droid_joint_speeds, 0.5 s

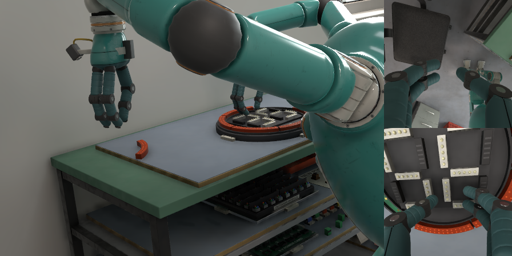R joints 99 104 -63 127 103 -90 -9, 394 -352 78, -4 -7 -100, 54 84 -8, 37, tips 0 -24 146, 12 31 149, -12 30 149. L joints 150 95 -95 105 -66 106 -49, 450 345 239, 1 5 -100, 0 -100 -5, 24, tips 0 21 145, 12 -20 146, -12 -20 146. Torso joints 354. Base. Camera -9 1137 463, 36 -89 -27, -93 -35 -9

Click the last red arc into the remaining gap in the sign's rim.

[0.24, -0.65, -0.08, -0.44, -0.06, -0.10, 0.58, 0.79, 0.000, 0.000, 0.000, 0.000, -0.020, -0.004, 0.000, -0.016, -0.003, 0.00, 0.00, 0.00, 0.00, 0.00, 0.00, 0.00, 0.81, 0.000, 0.000, 0.000, 0.000, 0.000, 0.000, 0.000, 0.000, 0.000, 0.000, 0.000, 0.000, 0.000]
